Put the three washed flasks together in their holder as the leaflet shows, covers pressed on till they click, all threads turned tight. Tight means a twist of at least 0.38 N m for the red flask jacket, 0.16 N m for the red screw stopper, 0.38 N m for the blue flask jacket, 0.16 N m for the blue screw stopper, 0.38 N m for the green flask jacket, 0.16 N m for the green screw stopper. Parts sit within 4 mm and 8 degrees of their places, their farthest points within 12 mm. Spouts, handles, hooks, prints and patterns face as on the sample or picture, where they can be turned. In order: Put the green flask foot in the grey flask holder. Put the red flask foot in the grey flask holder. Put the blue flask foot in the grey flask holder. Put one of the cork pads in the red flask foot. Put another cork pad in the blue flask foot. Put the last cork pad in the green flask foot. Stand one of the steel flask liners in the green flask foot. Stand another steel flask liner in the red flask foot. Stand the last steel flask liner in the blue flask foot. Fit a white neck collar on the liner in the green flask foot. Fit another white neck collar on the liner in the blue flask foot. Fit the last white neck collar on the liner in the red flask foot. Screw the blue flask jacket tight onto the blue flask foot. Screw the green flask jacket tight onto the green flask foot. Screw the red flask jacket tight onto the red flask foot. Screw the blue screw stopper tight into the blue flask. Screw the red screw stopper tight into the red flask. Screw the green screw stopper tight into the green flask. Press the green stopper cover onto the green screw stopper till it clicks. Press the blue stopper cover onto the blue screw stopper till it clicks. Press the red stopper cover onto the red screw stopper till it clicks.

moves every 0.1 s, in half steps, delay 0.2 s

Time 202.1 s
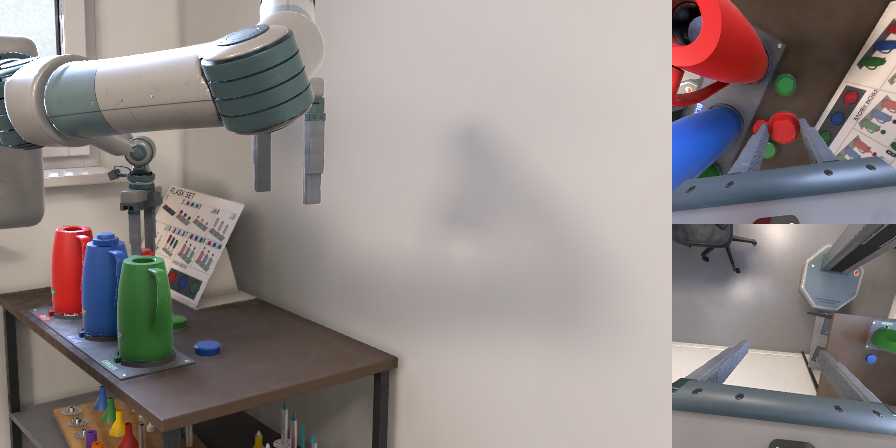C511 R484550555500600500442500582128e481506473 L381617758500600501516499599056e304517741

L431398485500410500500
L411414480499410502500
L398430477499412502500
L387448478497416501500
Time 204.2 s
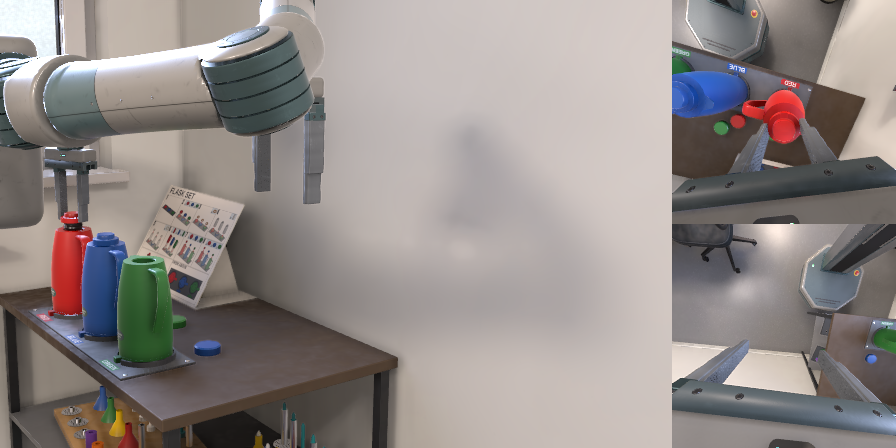C511 R484550555500600500442500582128e481506474 L341599750500600500411500546056e262520721

L499510497
L499506497
hold
hold
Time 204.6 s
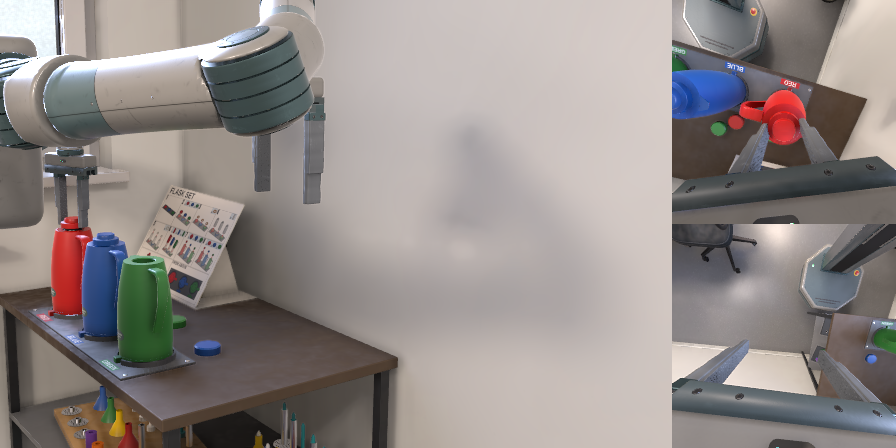C511 R484550555500600500442500582128e481506474 L341602750500600500411500546056e262520721

L499502497500546500500
L499502497500590500500e503504499
L499502497500622500500
L499502497500630500500
L499502497500632500500
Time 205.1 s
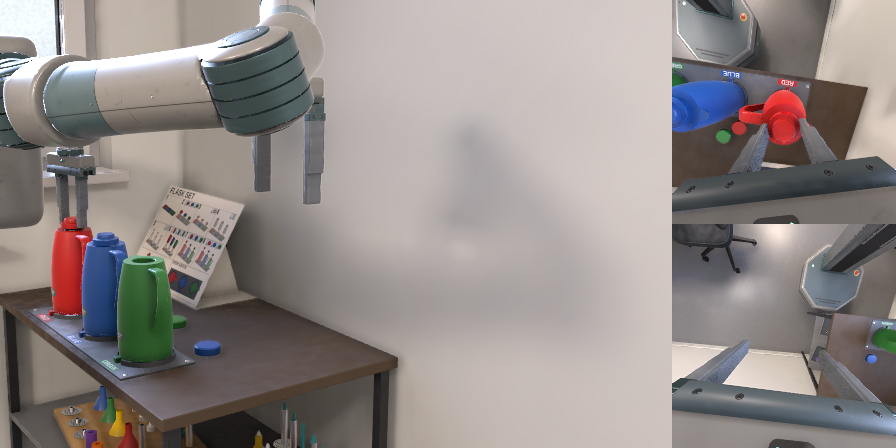C511 R484550555500600500442500582128e481506474 L341602750500600501430500571056e262520721

L499502497500634500500
L497502497500634500500e503502499
L497502497500634500500
L497502497500634500500
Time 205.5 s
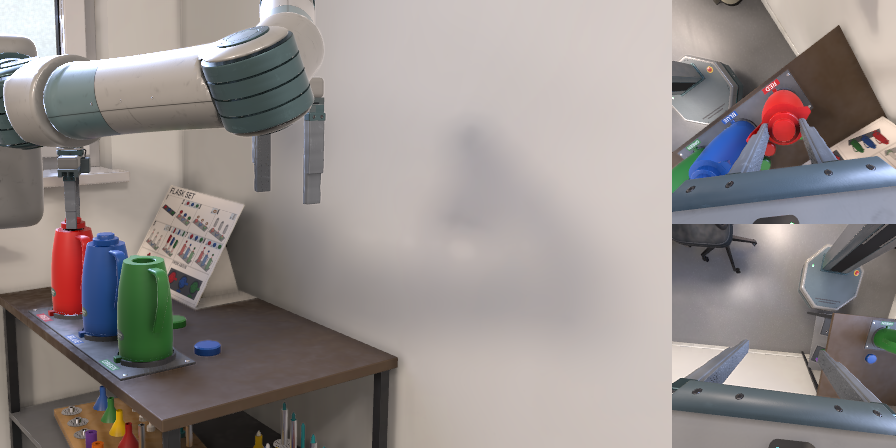C511 R484550555500600500442500582128e481506474 L341602750500600500501500600056e262520721

L497502497500634500500
L499502497500634500500
L499502497500632500500e504502501
L499502497500632500500
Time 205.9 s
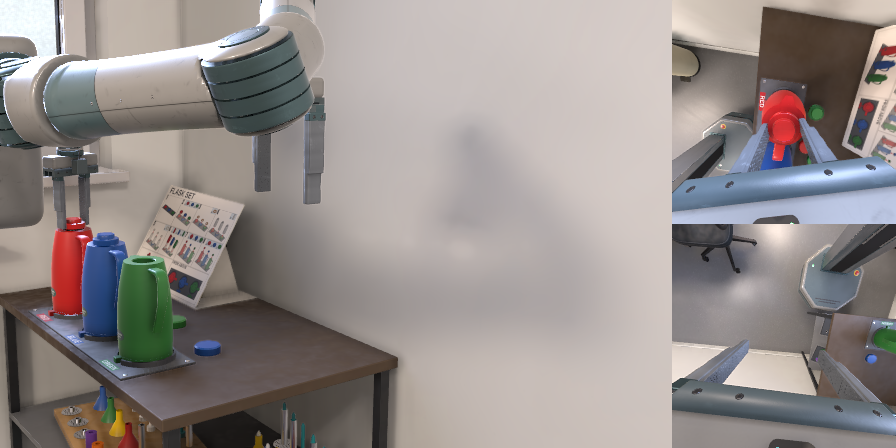C511 R484550555500600500442500582128e481506474 L341602750500600500573500568056e262520721

L498502499500632500500
L498502499500634500500
L498502499500634500500
L498502499500634500500e504502501
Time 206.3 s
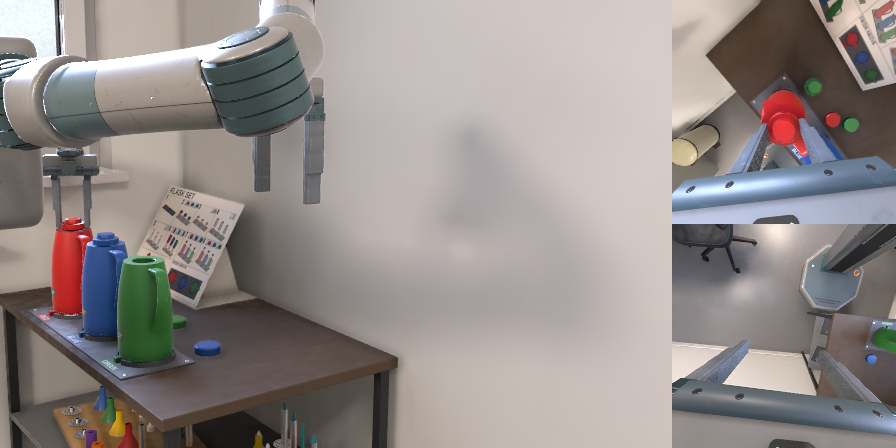C511 R484550555500600500442500582128e481506474 L341602750500600500600500496056e262520721

L498502499500626500500
L499502497500588500500
L499502497500546500500
hold
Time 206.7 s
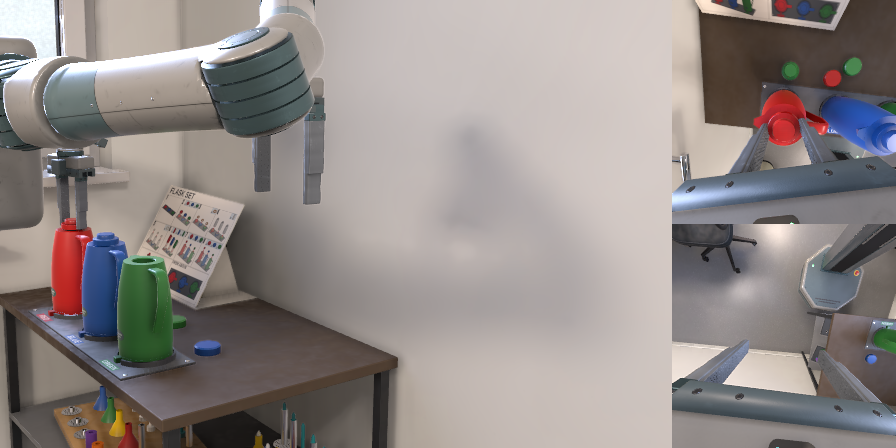C511 R484550555500600500442500582128e481507474 L341602750500600500569500427056e262520721

hold
hold
L499502497500500500517
hold
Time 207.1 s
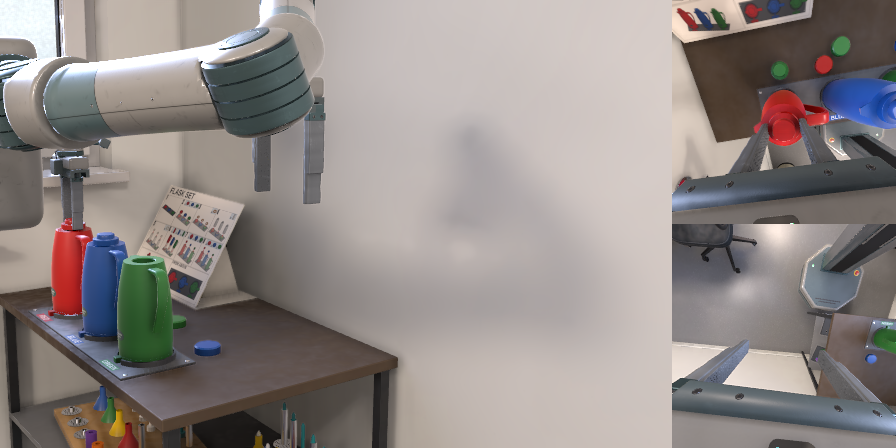C511 R484550555500600500442500582128e481507474 L341602750500600500559500420056e262520721

L498500499
hold
L498496499500498500500
L499496497500488500500
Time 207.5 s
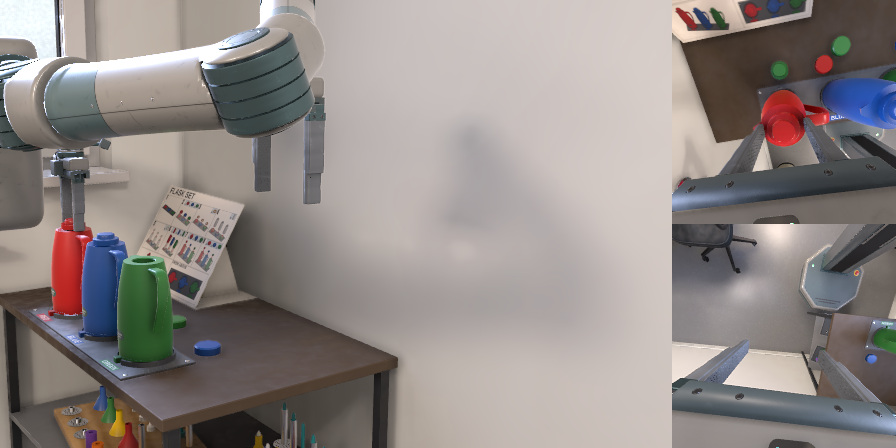C511 R484550555500600500442500582128e481507474 L341603750500600500559500420073e262520721

L499494497500474500500
L499496497500450500500
L499496497500426500500
L499498497500400500500
